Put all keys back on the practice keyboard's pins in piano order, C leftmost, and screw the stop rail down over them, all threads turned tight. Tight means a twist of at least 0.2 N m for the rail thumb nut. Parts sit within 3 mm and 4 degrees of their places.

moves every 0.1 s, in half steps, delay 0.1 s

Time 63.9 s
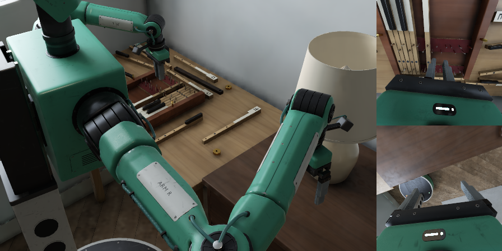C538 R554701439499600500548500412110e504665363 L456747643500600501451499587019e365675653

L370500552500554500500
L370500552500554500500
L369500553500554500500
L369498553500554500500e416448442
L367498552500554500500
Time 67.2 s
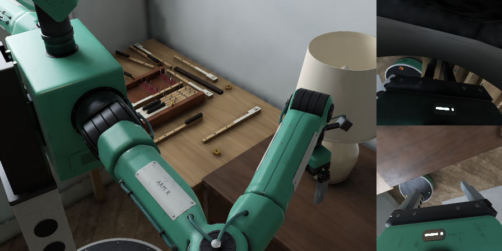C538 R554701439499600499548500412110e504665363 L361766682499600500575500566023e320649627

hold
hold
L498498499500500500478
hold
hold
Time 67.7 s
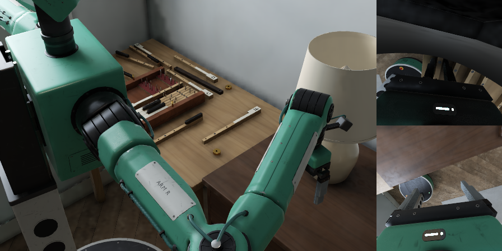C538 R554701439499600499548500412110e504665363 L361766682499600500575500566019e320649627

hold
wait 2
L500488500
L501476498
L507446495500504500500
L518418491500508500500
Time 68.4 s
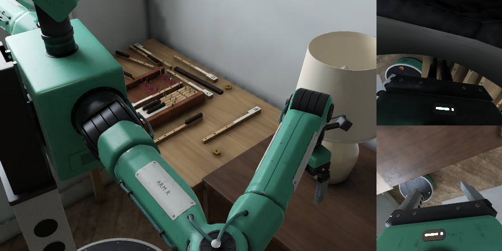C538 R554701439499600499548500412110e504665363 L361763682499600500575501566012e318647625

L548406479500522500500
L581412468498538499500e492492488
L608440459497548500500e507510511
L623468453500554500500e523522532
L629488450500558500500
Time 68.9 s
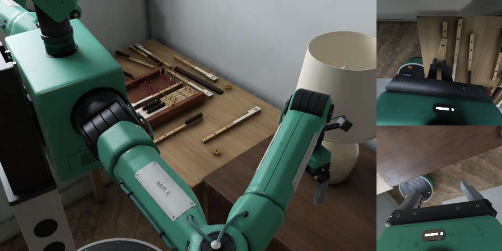C538 R554701439499600500548500412110e504665363 L378743676499600500590501544012e316644622

L627496451498558499500
L629500450498558499500
L629498450498556499500
L626498450498556499500
L626498450500558500500
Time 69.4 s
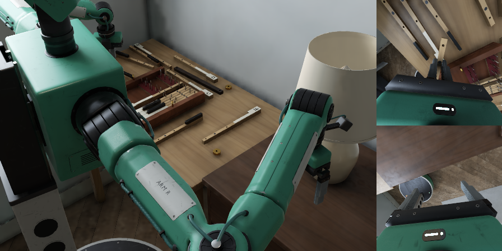C538 R554701439499600499548500412110e504665363 L416741661499600500599501486012e335657640

L626498450500558500500
L627498451500556500500
L626498453500556497500
L620504454500554497500e615550537
L596522462500544500500
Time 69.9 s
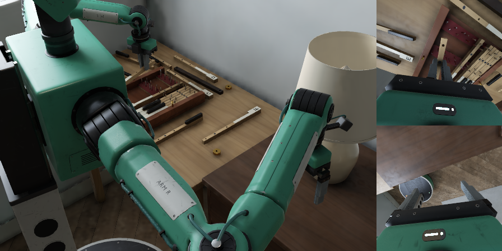C538 R554701439499600499548500412110e504664363 L451742648499600500578501437012e363673653

L570540472500532500500
L535542485500516500500
L509530495501506498500
L498514499
hold
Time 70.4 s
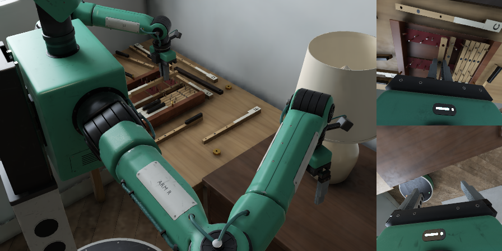C538 R554701439499600499548500412110e504664363 L464750643499600501563501423012e374678655

hold
hold
hold
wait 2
L498500499
L500504500
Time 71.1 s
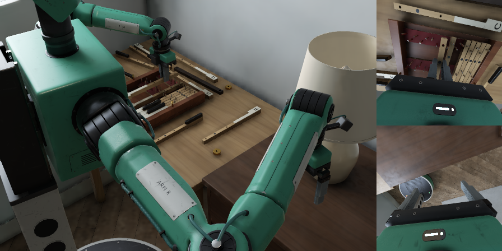C538 R554701439499600500548500412110e504664363 L464751643499600501563501423012e374678654

L500508500
L500508500499500502500
L498508499
L498508499
L498508499
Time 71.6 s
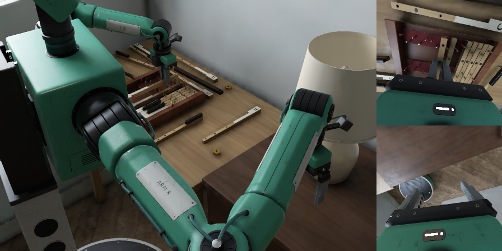C538 R554701439499600500548500412110e504664363 L464753643498600500563501423012e375679654

L497508500
L497508500
L498510499
L498510499
L498508499
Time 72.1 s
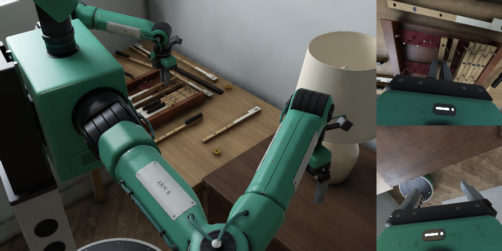C538 R554701439499600500548500412110e504664363 L464756643498600500563501423012e375680654

L498508499
L498508499
L497508500
L497508500
L498506499
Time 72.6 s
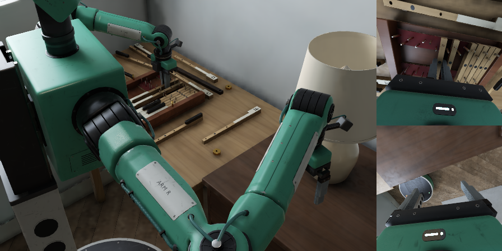C538 R554701439499600500548500412110e504664363 L464759643498600500563501423012e375681654

L498502499
hold
hold
L498498499500498500510
L498498499500498500507
hold
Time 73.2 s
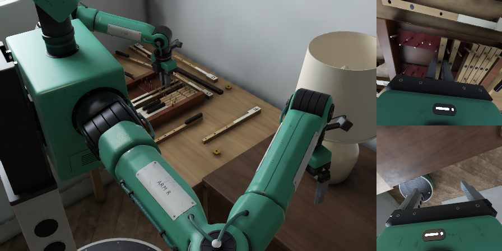C538 R554701439499600500548500412110e504664363 L464760643498600500564501423018e376682654

hold
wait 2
L497490500
L498476499
L502458494
L507448485
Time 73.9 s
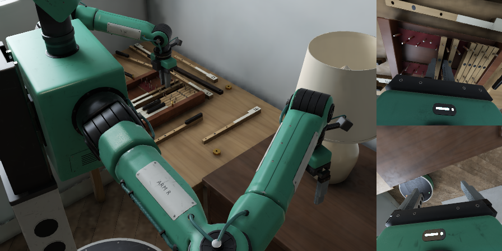C538 R554701439499600500548500412110e504664363 L464755643498600500564501423019e375680654

L524458461500502500500
L543476434
L558490413e577522503
L565496398e594528499
L570498392e604534492
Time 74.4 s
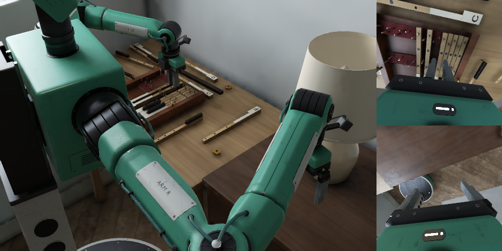C538 R554701439499600499548500412110e504664363 L477749624498600500563501423019e391684655

L569498393e607532486
L566498394
L566498394501502498500
L569498393
L570498395498502499500
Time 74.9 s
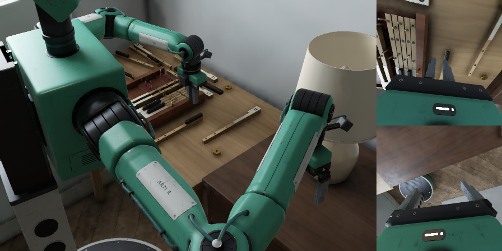C538 R554701439499600499548500412110e504664363 L493749598499600501563502422019e414691650

L569498396
L562500401
L549512421
L533526447
L514530473
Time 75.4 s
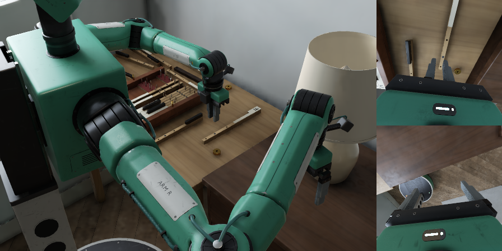C538 R554701439499600500548500412110e504664363 L510751573499600501562502422019e441696636

L504524493
L499512502
L497502500
hold
hold
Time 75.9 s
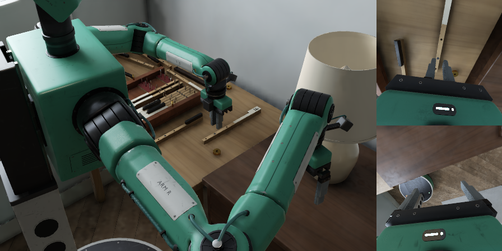C538 R554701439499600500548500412110e504664363 L511755570499600501562501422019e444699633

hold
hold
hold
hold
L497498503
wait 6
L497510500500500500504
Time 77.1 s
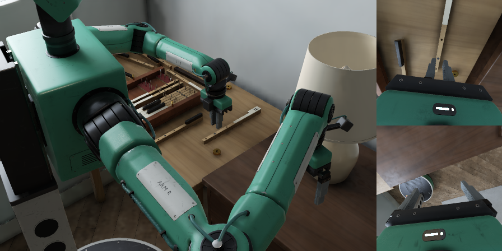C538 R554701439499600500548500412110e504664363 L511755571499600501562501422019e444699633

L496520502
L496530502
L497536503
L497534503
L497526503
